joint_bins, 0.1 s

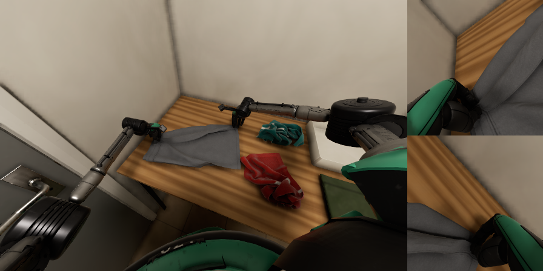R joints 72 51 -95 72 52 -48 66, 591 -379 27, -9 5 -99, 90 -41 -11, 0, tips 14 47 121, 17 59 125, 5 57 124, -12 52 122, -28 55 109. L joints 44 10 -40 61 28 -56 7, 619 48 27, -5 3 -100, -92 38 6, 0, tips 18 -47 121, 16 -62 125, 4 -59 124, -12 -55 122, -28 -57 109. Torso joints 332. Base. Head -17 46. Camera 110 -47 589, 63 -19 -76, -30 -96 0

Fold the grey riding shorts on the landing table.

128 127 128 126 129 129 126 0 128 128 128 128 128 128 128 128 128 128 128 128 128 128 128 126 129 128 132 127 127 129 0 128 128 128 128 128 128 128 128 128 128 128 128 128 128 128 128 128 128 128 128 128
